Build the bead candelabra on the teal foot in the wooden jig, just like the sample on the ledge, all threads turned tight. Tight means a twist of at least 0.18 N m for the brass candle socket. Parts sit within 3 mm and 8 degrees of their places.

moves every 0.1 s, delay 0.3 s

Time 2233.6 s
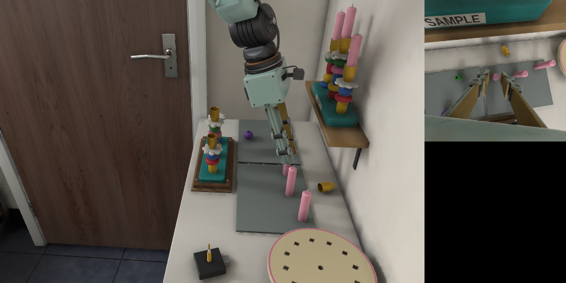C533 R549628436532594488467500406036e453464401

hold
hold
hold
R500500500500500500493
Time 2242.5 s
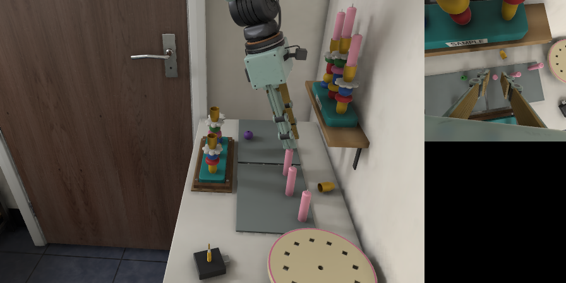C533 R549616436532594488466500406036e449457399

R501533500
R500523500
R500510500
hold
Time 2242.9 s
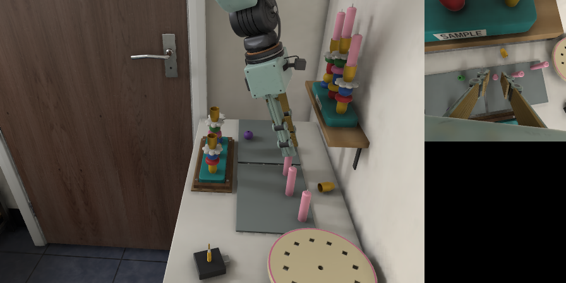C533 R550625436532594488466500406036e452462401

hold
R500499500500499500478
hold
R500500499500500500500
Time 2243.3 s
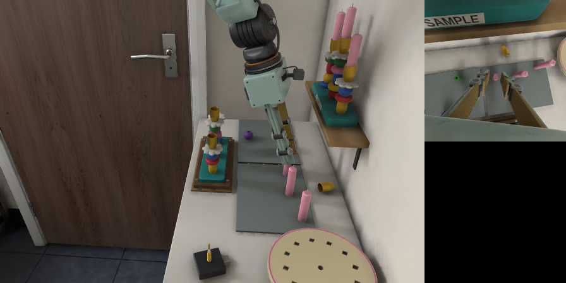C533 R550628436532594488466500406036e453464401

hold
hold
hold
hold
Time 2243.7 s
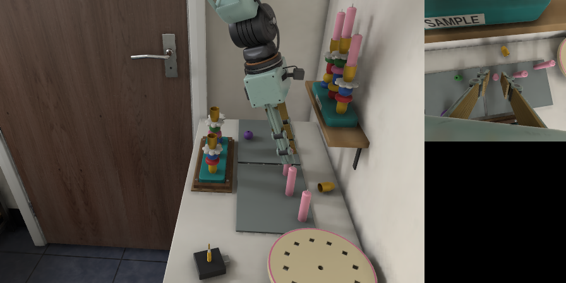C533 R550628436532594489467500406036e453464401

hold
hold
hold
R500500500500500500493
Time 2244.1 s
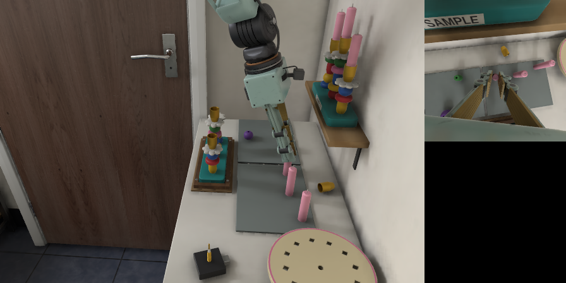C533 R550628436532594488467500406018e453464401

R500500500500500500504
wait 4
R500491500
R500484501
R499490501
R500504501
R501512500
R501510500
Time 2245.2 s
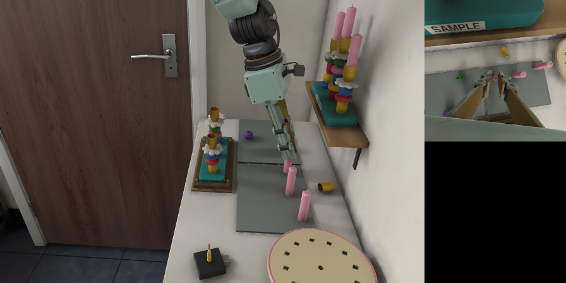C533 R549624436532594489467500406018e451461400

hold
R500502500
hold
hold
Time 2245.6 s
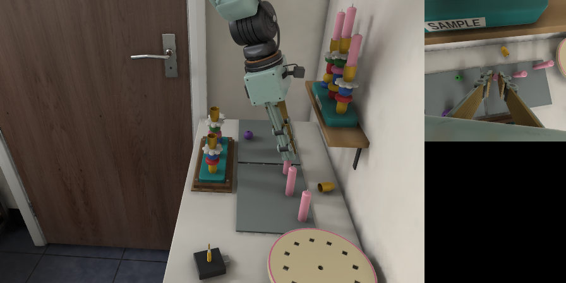C533 R550628436532594488467500406018e453464401

R500500500500500500511
R500500500
hold
hold
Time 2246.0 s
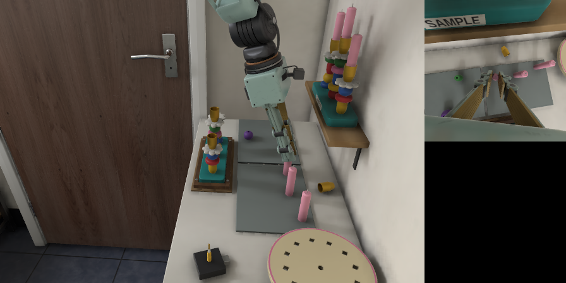C533 R550628436532594489467500406018e453464401

hold
hold
R500483500
R499468500500500500506
R498467500
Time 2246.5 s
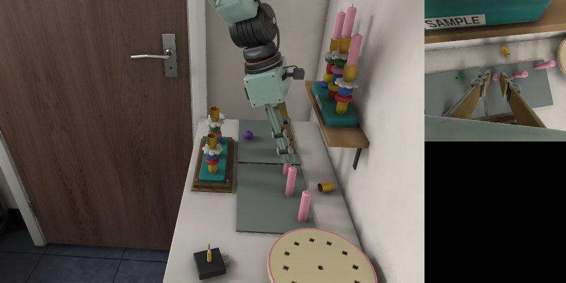C533 R550627436532594488467500406030e453464401

R500481500
R500493500
hold
hold
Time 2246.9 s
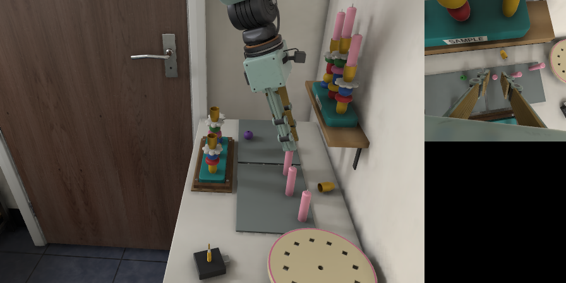C533 R549617436533594489467500406036e449457399

hold
hold
hold
R501516500
